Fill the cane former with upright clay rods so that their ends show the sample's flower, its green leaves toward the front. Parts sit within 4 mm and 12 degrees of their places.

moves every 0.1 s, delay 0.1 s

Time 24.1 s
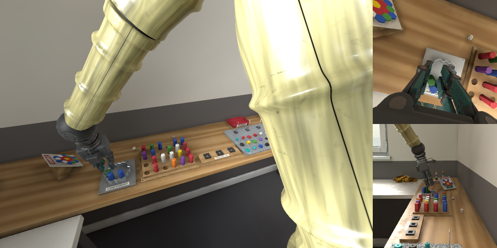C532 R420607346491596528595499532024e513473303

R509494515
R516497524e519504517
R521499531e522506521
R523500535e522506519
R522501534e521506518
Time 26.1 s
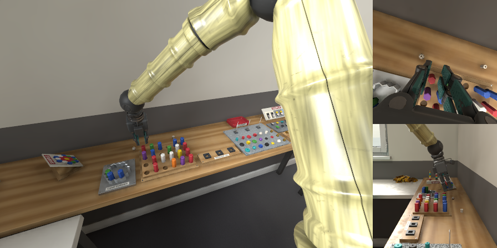C532 R445608384491596527594500533027e538480324

R499511500e495503502
R500506499e497501501
Re499500500
hold
R500500500500500500488
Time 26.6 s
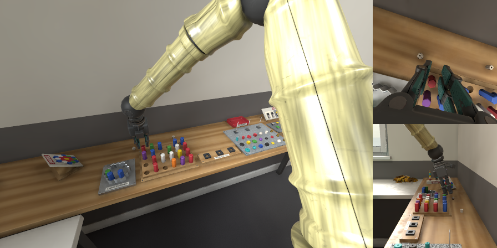C532 R445612384491596527594500533027e535482325

hold
hold
hold
hold
R500500499500500500496
hold
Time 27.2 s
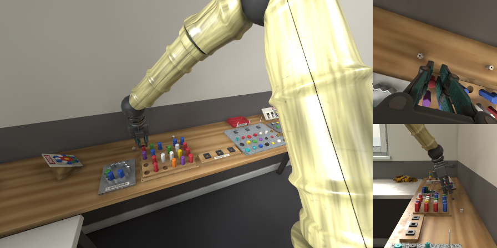C532 R445612384491596527594500533018e535482325

hold
hold
R500493500
R499485499
R497474494
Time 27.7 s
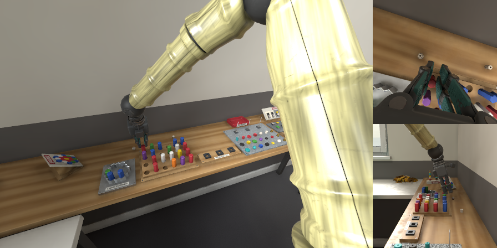C532 R445611384491596527594500533017e536481325

R494468488e510488488
R490471478e505487485
R486479470e497487482
R483486465e491488480
R482490463e488489480
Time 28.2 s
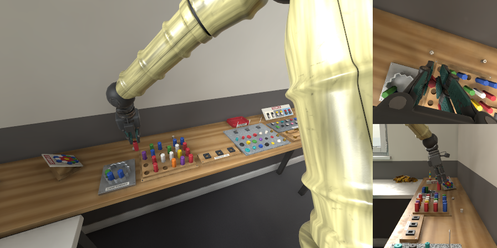C532 R440596373491596528595500533017e538475317

R482495463e486490482
R482498464e486491483
R484501467e486493485
R487502472e488495487
R492502482
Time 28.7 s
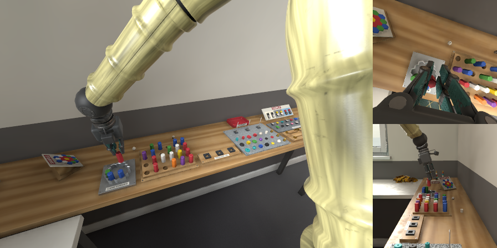C532 R431594355491596528595500533017e530470306

R496502490
R498501496
hold
hold
hold
R500506499
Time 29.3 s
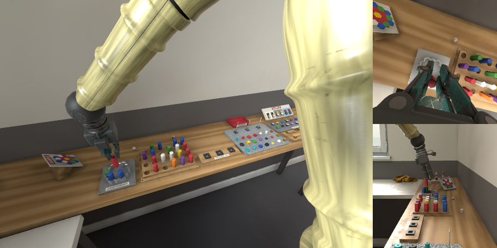C532 R428595349491596527595500533017e527469304

R501512499
R500519499
R500522500
R500522500e488506505
R500520500
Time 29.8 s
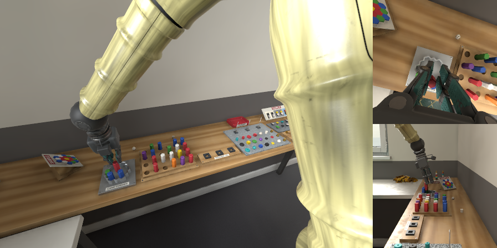C532 R429603349491596527594500533017e522470304

R501515500
R501509499
R500505499
R500502500500500500510
R500501500500500500506
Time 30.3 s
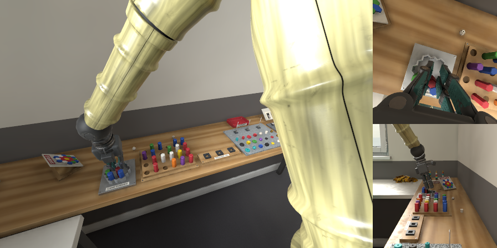C532 R429610349491596527594500533017e518472305

hold
hold
hold
hold
R500490500
R500481500
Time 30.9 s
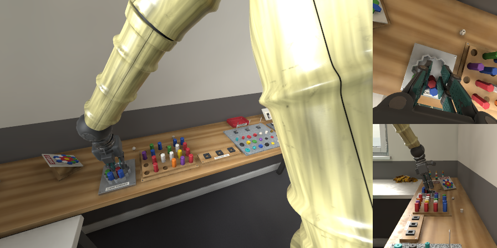C532 R429610349491596527594500533024e518472305

R502482501
R506488505500500500503
R513494513e518501509
R521497520
R530500528
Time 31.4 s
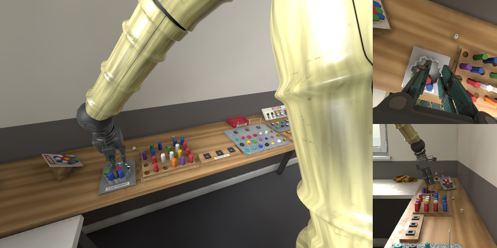C532 R432603352491596527594500533027e526471306

R535502533
R536503535e531505517
R535503534e531507517
R530504529e525506513
R523503522e518504508
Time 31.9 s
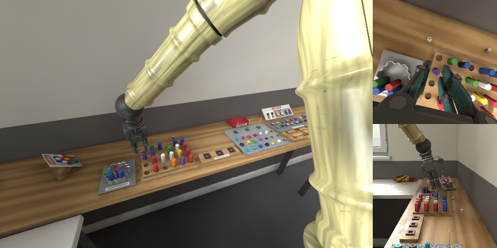C532 R450604369490596527594500533027e542473314

R514501514e510502504
R508501507e505501502
R503500503e501500500
Re499499499
hold
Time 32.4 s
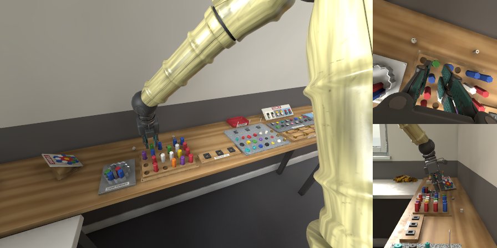C532 R458605376490596527594500533027e548475317

hold
R500508499
R500516499
R500516500e491504504
R500511500e494503504
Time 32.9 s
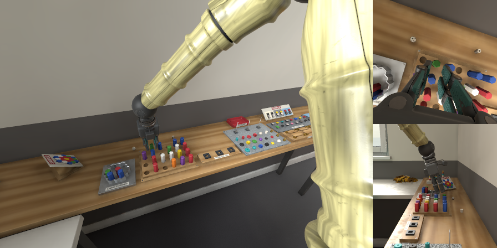C532 R458608376491596527594500533027e545475318

R500506500e496501502
R500502500e498500500
hold
hold
R500500500501500500488
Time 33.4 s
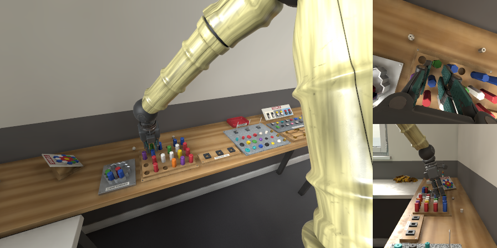C532 R458612376491596527595500533027e543476319

hold
hold
hold
hold
R499499499500500500496
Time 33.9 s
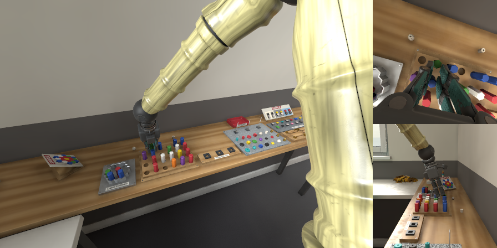C532 R458612376491596528594500533018e542476318

hold
R500500500
hold
R500499500
R500493500
R500485500e512499499
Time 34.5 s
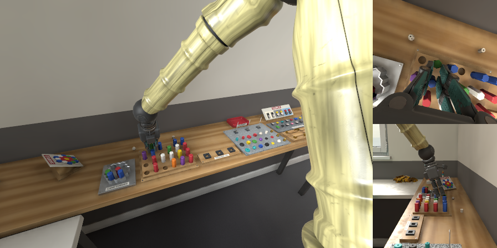C532 R458612376491596528594500533017e542476318

R500475499
R499468499
R495468496
R489474493
R479485486e492497495
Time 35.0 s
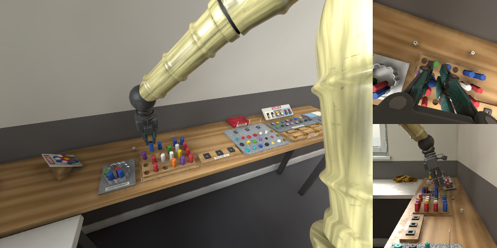C532 R457598376490595528594500533017e550473315

R469494480e480498496
R464499477e472497493
R463500476e470498492
R464500476499500501500e470499492
R464501476e471500492
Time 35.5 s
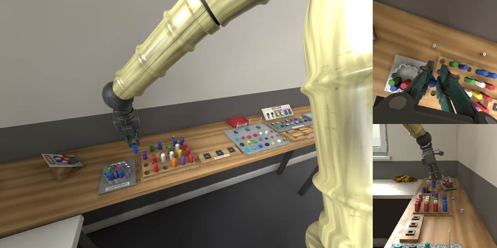C532 R441594365491596528595499533017e538471311

R464501476e471501492
R464502476e471502492
R468501480
R474501483500499501500
R483501489
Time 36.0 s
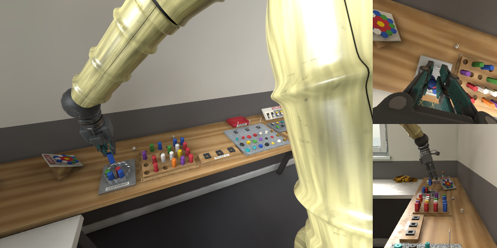C532 R423594353491596527595500532017e522471306

R491500494
R497500497
R500500499
hold
hold
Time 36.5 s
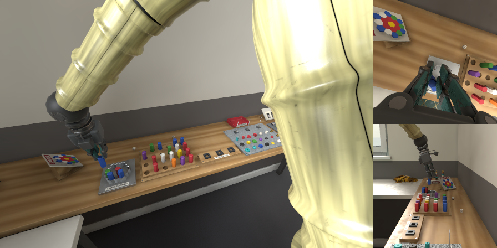C532 R416595349490596527594501533017e518472304

R500506500
R501513499500500499500
R501519499e490505503
R501522500e489506504
R501522500e488505502
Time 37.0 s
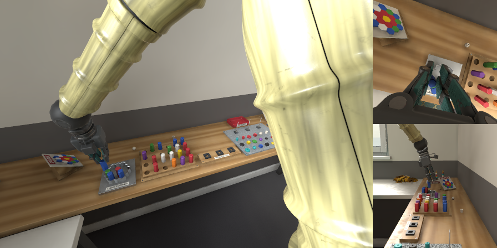C532 R417601349490596527594500533017e515473305

R501520500e489505502
R500515499e491504501
R500510499e494503500
R500505499e497502500
R500502500500500500510e499501500
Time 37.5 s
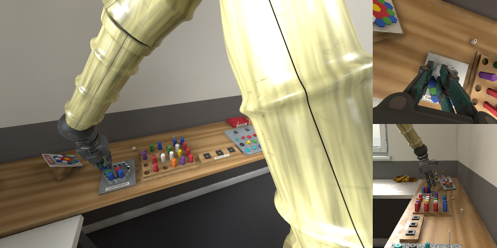C532 R417610349490596527594500533017e510475305

R500500500500500500506e499500501
R500500500
hold
hold
hold
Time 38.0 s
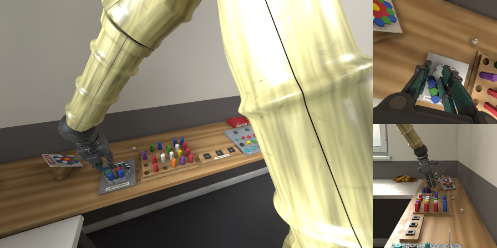C532 R417611349490596527594500533028e509476306

hold
hold
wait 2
R500490500
R500482500
R503482500
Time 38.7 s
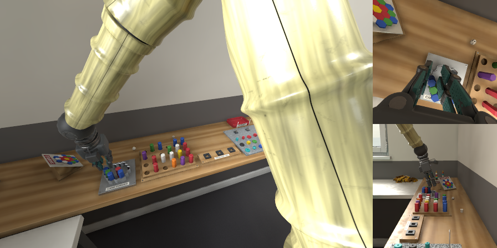C532 R417608349490596528594500533024e510475305

R507488502500500500503
R517494506e518496503
R527497510e524496505
R536498514e529495505
R541499515e532494505
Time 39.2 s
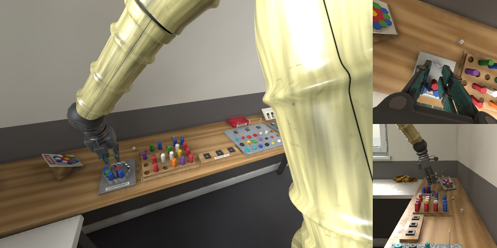C532 R426603352490596528594500533027e519472306

R542500515e533495505
R542500516e533496504
R542500516e533497503
R542500515e534498503
R542499515e534498503
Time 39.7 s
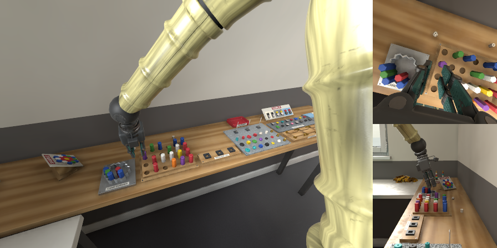C532 R450603361490596527594501533027e538469308

R542499516e535499502
R542500516e534501502
R542502516e534502502
R542503515e533503502
R541504515e532504502
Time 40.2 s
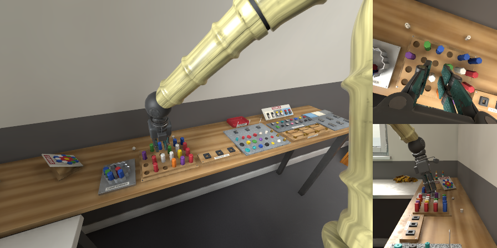C532 R473603370490596527594501533027e558470310

R536504514e528504501
R529504511e522504501
R519502507e514502500
R510500503e506501499
R504500501e501500499
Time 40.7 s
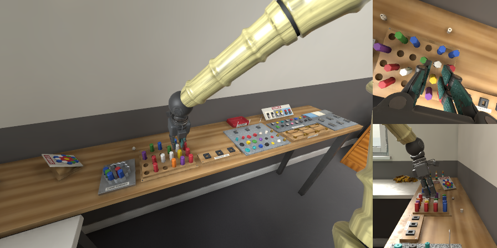C532 R489605375490596527594501533027e573472311

Re499500500
hold
hold
R500508500
R500515500
R499515500
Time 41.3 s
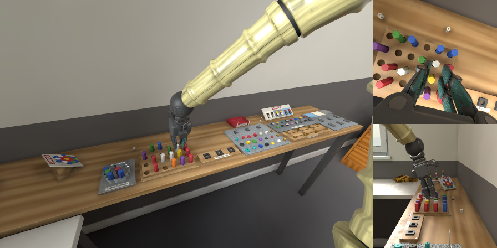C532 R490606376490596527594500533027e572472311

R499511499
R500506499e496501503
Re499501502
R500501500
R500500500500500500488
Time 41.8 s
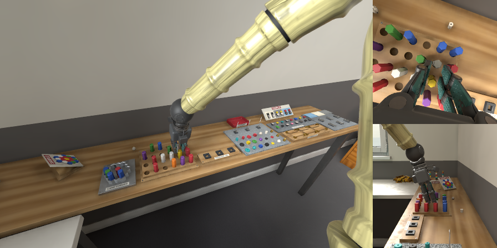C532 R490612376490596527594500533027e569473313

hold
R500500500
hold
hold
R500500499500500500496
hold
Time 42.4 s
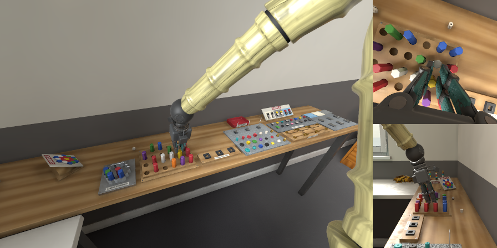C532 R490612376490596527594500533018e569473313

hold
R499500500
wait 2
R500493500
R500485500e511499495
R500474500e518498491
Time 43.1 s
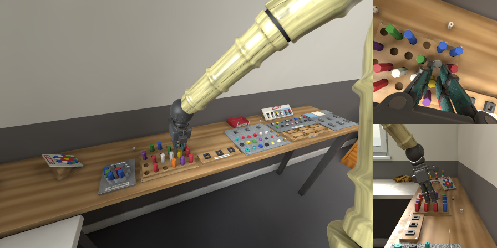C532 R490611376490596527594500533017e569472312

R499468499e520497488
R494469497e514497489
R488474496e503496492
R475484492e487495496
R464493487e472494499
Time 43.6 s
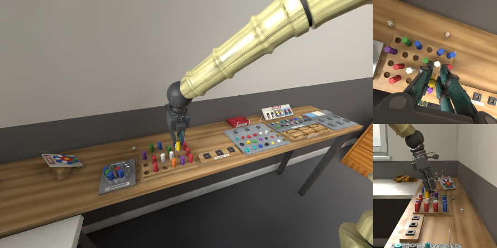C532 R487596375490596527594500533017e576470307

R455499484e461494500
R450500481500500500500e456496501
R448501481e456498500
R448501481e456499499
R448501481e457500499
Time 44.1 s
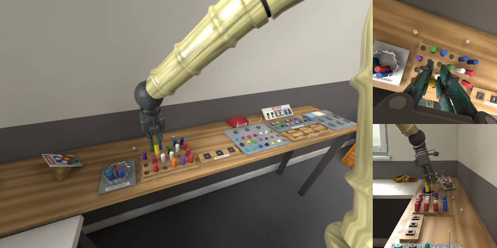C532 R463594366491596528595499533017e555467306

R449500481e458501498
R450501481e459503497
R453502482e462505497
R460502486e469505498
R470501490e476504498
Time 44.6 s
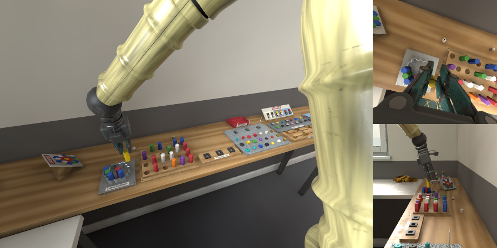C532 R435595355491596527595499533017e531468305

R481500493e486502498
R490499496
hold
hold
R500500500
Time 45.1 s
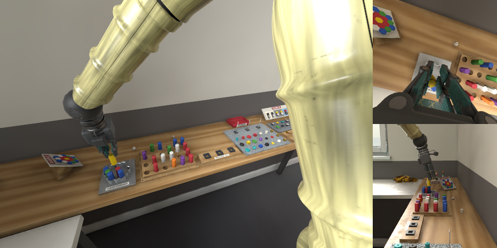C532 R425595352491596527595500533017e524470304

hold
R500501500
R500506500
R501512500
R500518499
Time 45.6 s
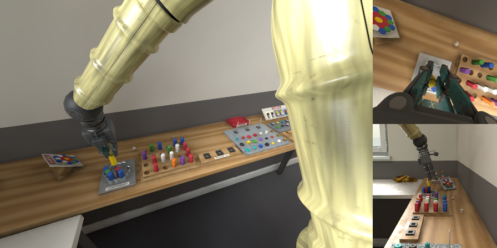C532 R425595352491596527594500533017e523470304

R500522499
R501523500e487506504
R501520500e489506505
R500515500e491504503
R500509499
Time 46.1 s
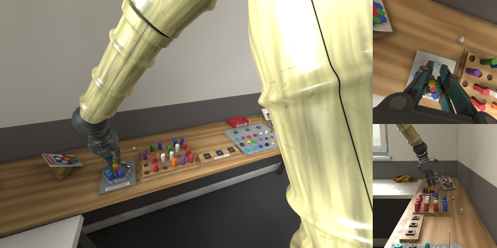C532 R425607352491596527594500533017e517473305

R500505499
R501502500500500500510
R501501500500500500506
R500500500
hold
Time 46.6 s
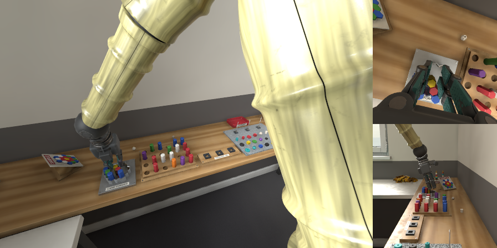C532 R426611352490596527594500533028e515473305

hold
hold
R500490500
R500482500
R502482501
